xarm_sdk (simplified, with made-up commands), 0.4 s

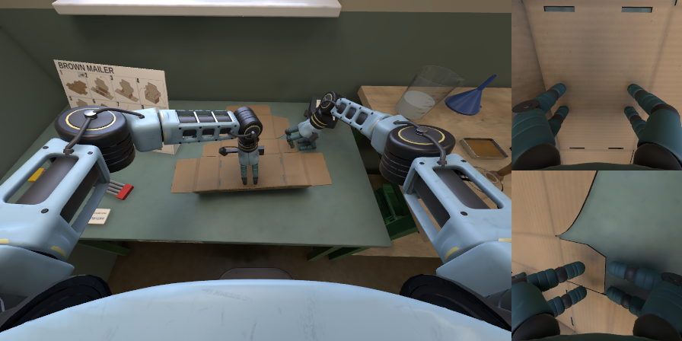R 609 -156 1, -2 43 -90, 6 -90 -43, 24, tips 19 -21 109, 19 20 109, -19 20 108, -19 -21 109. L 487 22 16, 0 0 -100, 100 6 0, 84, tips 19 50 131, 19 -50 131, -19 -51 131, -19 50 131. Base. Head 0 57. Camera 122 -1 578, 54 0 -84, 0 -100 0
right.set_servo_cartesian([608.7, -155.9, 1.2, -154.4, -0.4, 3.8])
right.set_gripper_position(186)
right.move_thumb(18.6, -20.7, 108.8)
right.move_index(18.6, 19.9, 108.6)
right.move_middle(-18.6, 19.8, 108.4)
right.move_ring(-18.6, -20.8, 109.3)
left.set_servo_cartesian([486.6, 21.8, 16.1, -179.9, 0.1, 93.4])
left.set_gripper_position(638)
left.move_thumb(18.6, 49.9, 130.7)
left.move_index(18.6, -50.2, 131.0)
left.move_middle(-18.6, -50.6, 131.1)
left.move_ring(-18.6, 50.3, 130.9)
base.move(0.0, 0.0, 0.0)
head.move(-0.1, 57.2)

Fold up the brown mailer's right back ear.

right.set_servo_cartesian([608.0, -142.2, -0.2, -154.3, -0.3, 3.8])
right.set_gripper_position(200)
right.move_thumb(18.6, -20.4, 108.9)
right.move_index(18.6, 21.3, 109.4)
right.move_middle(-18.6, 21.9, 109.5)
right.move_ring(-18.6, -21.0, 109.4)
left.set_servo_cartesian([486.2, 22.3, 5.9, -179.8, 0.0, 93.4])
left.set_gripper_position(634)
left.move_thumb(18.6, 50.0, 131.2)
left.move_index(18.6, -50.1, 131.2)
left.move_middle(-18.6, -50.3, 130.5)
left.move_ring(-18.6, 50.2, 130.7)
head.move(0.0, 57.2)
